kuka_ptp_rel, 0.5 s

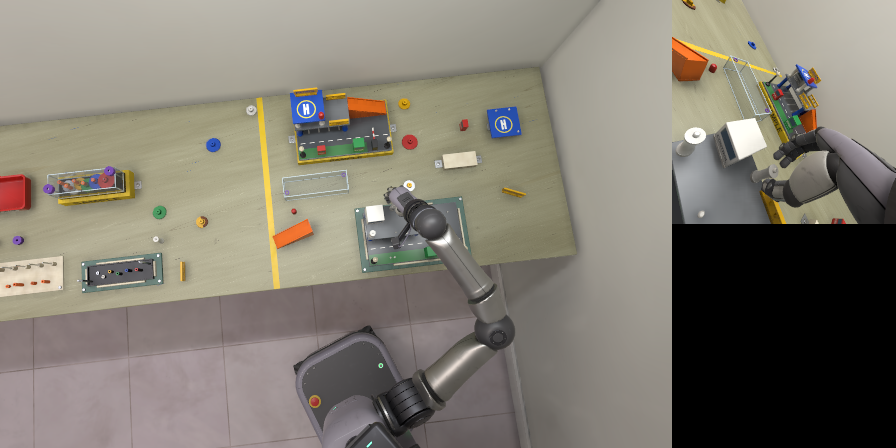R joints 152 67 41 86 -76 -65 9, 531 -368 135, 1 0 -100, 100 4 1, 24, tips 13 20 105, 20 57 105, 5 57 105, -8 34 56. Torso joints 550. Base. Camera 386 -119 1319, 15 -7 -99, -46 -89 0

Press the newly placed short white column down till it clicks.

PTP_REL {A1 -0.03, A2 -0.17, A3 0.02, A4 -0.27, A5 0.18, A6 -0.04, A7 -0.16}
GRIP(14.7)
SET_thumb({thumb_x -0.2, thumb_y 6.1, thumb_z 0.0})
SET_index({index_x 0.0, index_y -4.1, index_z 0.0})
SET_middle({middle_x 0.0, middle_y -5.9, middle_z 0.0})
